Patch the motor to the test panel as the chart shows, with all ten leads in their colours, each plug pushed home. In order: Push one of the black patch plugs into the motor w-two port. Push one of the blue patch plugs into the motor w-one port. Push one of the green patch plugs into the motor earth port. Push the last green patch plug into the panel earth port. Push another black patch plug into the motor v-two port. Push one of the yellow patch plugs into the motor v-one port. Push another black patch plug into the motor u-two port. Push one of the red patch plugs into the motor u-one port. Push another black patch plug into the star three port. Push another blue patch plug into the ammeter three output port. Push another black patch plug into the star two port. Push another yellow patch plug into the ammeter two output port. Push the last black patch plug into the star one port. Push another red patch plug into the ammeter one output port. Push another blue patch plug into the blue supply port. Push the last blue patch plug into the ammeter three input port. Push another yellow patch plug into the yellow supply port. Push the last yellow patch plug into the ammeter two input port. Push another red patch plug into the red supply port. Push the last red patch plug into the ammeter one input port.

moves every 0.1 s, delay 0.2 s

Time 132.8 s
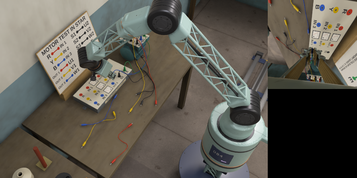C552 R469835545532583546417501555010e526688488

R499515500
R500506500
R501503500
hold
R500500500
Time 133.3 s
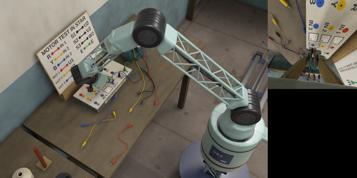C552 R468843546535577554416500555010e519694486

hold
hold
R499504499502500500500
R499507499503500501500
R499508499
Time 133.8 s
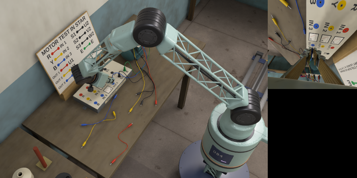C552 R468843546535577554416500555010e519694486

R500507500
R500509500
R501510500
R500512500
R500514500
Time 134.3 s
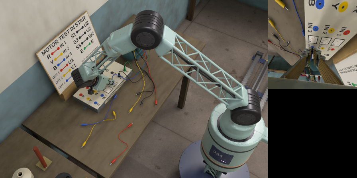C552 R468847545534575556416498555010e517697485

R500517501
R501519501
hold
R500514501
R500506501
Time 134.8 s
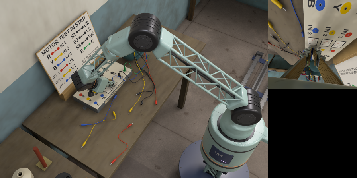C552 R468850545535574558416497555010e514699485

R500498501
R500497501
hold
hold
R500500500500500500500
